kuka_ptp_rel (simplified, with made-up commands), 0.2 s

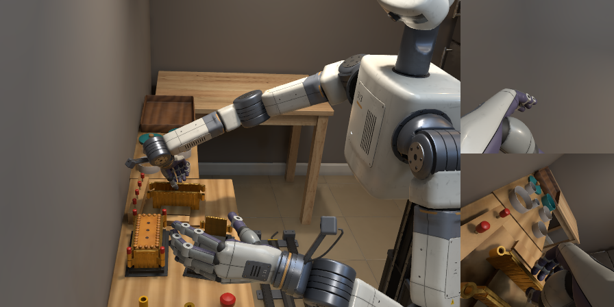R joints 57 29 -75 42 40 -97 104, 562 -441 81, -34 -2 -94, -7 -100 4, 20, tips 15 29 124, 21 65 125, 4 62 126, -13 63 122, -28 66 109. L joints -1 24 28 123 81 -43 44, 518 317 474, 52 -85 3, -84 -52 -19, 96, tips 15 12 123, 21 -106 124, 4 -106 125, -13 -107 122, -28 -104 102. Torso joints 901. Base. Camera 575 958 953, -12 -87 -47, -99 11 6

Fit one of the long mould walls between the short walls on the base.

R: PTP_REL {A1 -0.59, A2 -0.47, A3 0.06, A4 -1.08, A5 -0.23, A6 0.99, A7 0.00}
R: GRIP(13.9)
R: SET_thumb({thumb_x 0.1, thumb_y 2.6, thumb_z 0.0})
R: SET_index({index_x 0.0, index_y -3.7, index_z 0.0})
R: SET_middle({middle_x 0.0, middle_y -1.2, middle_z -0.9})
R: SET_ring({ring_x -0.6, ring_y -2.2, ring_z -1.0})
R: SET_little({little_x -0.1, little_y -2.7, little_z 0.0})
L: PTP_REL {A1 -0.04, A2 -0.01, A3 0.03, A4 0.08, A5 -0.02, A6 0.00, A7 0.04}
